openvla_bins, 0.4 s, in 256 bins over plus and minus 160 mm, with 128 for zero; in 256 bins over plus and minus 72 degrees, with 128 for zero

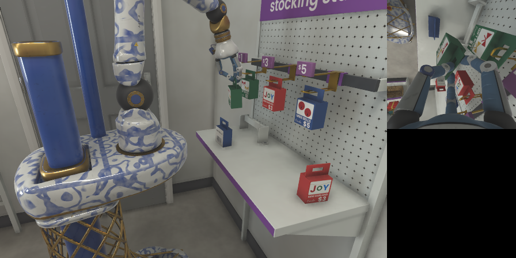R 156 -199 926, 30 86 42, 95 -29 -10, 20, tips 0 -2 144, 23 13 147, -23 12 147. Base. Camera 461, -2 -93 -38

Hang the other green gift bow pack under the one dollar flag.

132 101 155 123 111 116 33 128 128 128 128 128 128 128 128 128 128 128 128
